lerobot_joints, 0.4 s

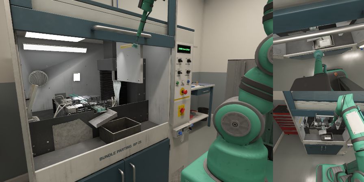R joints 81 -23 15 83 -31 91 -18, 107 -438 571, 0 -48 -88, -100 0 0, 40. Torso joints 535. Camera 564 135 478, -62 -77 -16, -78 63 -1
{"j1.pos": 80.9, "j2.pos": -22.7, "j3.pos": 15.0, "j4.pos": 83.3, "j5.pos": -31.5, "j6.pos": 91.1, "j7.pos": -17.7, "grip.pos": 100, "t1.pos": 535.3}

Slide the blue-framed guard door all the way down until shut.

{"j1.pos": 77.2, "j2.pos": -24.7, "j3.pos": 12.3, "j4.pos": 80.2, "j5.pos": -34.3, "j6.pos": 88.8, "j7.pos": -13.5, "grip.pos": 100, "t1.pos": 535.3}
